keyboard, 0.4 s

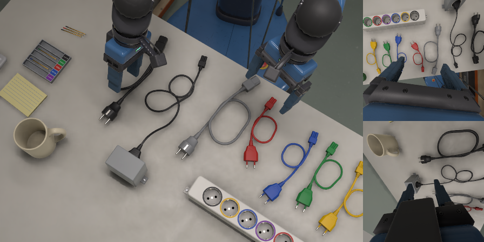R -128 973 410, -18 93 -32, 57 36 74, 54. L 183 926 363, -22 95 -24, -63 5 77, 94. Camera 1962, 0 95 30, 100 0 0

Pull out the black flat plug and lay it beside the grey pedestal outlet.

R> d31 f39 s36 i3 q34 j18
